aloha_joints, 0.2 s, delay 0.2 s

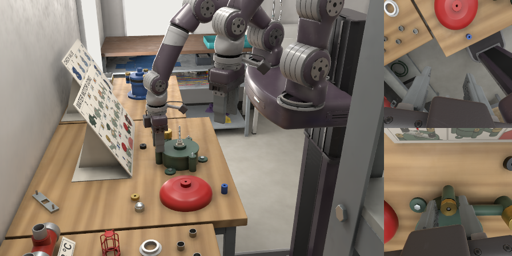R joints -24 45 32 74 0 29 14, 461 -8 928, 0 0 -100, 18 -98 0, 35. L joints 22 -9 19 127 1 42 -61, 291 279 1160, 1 -1 -100, -62 -78 0, 54. Torso joints 831. Base. Camera 472 1157 1545, -10 -90 -43, -99 11 -1
[0.379, -0.155, 0.336, 2.225, 0.016, 0.732, -1.059, 0.58, -0.423, 0.779, 0.557, 1.291, 0.005, 0.510, 0.242, 0.37, 0.831, 0.000, 0.000, 0.000]

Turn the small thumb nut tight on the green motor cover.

[0.379, -0.155, 0.336, 2.225, 0.016, 0.732, -1.060, 0.58, -0.424, 0.779, 0.556, 1.291, 0.004, 0.514, 0.227, 0.00, 0.831, 0.000, 0.000, 0.000]
